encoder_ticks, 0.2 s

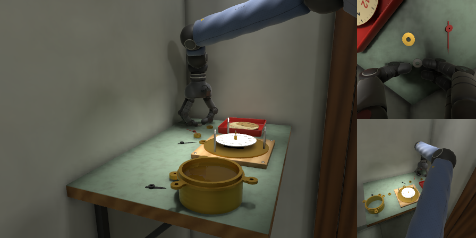R joints 111 3 -130 54 -70 39 51, 1000 -36 2, 0 0 -100, -1 100 0, 21, tips 0 -23 158, 15 21 160, -15 21 160. Torso joints 450. Base. Camera 41 374 279, 92 -31 -23, -33 -94 -3
3312,2077,565,2666,1257,2495,2624,21,0,-23,158,15,21,160,-15,21,160,450,0,0,2048

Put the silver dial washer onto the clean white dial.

3312,2077,565,2666,1257,2494,2624,15,0,-18,159,15,17,161,-15,17,161,450,0,0,2048
